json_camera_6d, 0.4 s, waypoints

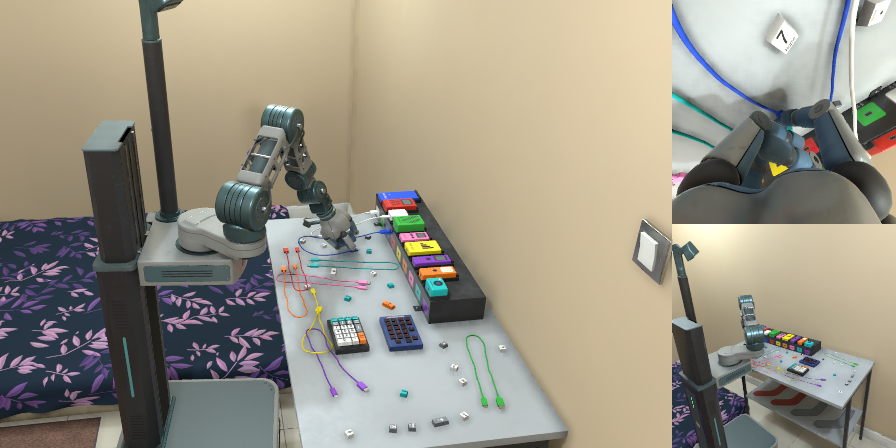R 50 75 2233, 47 65 59, 78 -62 7, 0, tips 0 21 128, 8 0 152, 0 -19 96, -7 0 153. Base. Camera 1115, 2 -89 -46
{"arm": {"position": [0.050, 0.075, 2.233], "rotation": [-0.410, -0.432, 0.803, 0.782, -0.620, 0.065], "gripper": 0.000, "thumb": [0.000, 0.021, 0.128], "index": [0.008, 0.000, 0.152], "middle": [0.000, -0.019, 0.096], "ring": [-0.007, 0.000, 0.153]}, "base": [0.000, 0.000, 0.000]}

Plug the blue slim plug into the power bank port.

{"arm": {"position": [0.054, 0.069, 2.229], "rotation": [-0.378, -0.438, 0.816, 0.793, -0.608, 0.041], "gripper": 0.000, "thumb": [0.000, 0.027, 0.122], "index": [-0.009, 0.000, 0.140], "middle": [0.000, -0.023, 0.098], "ring": [0.010, 0.000, 0.141]}, "base": [0.000, 0.000, 0.000]}
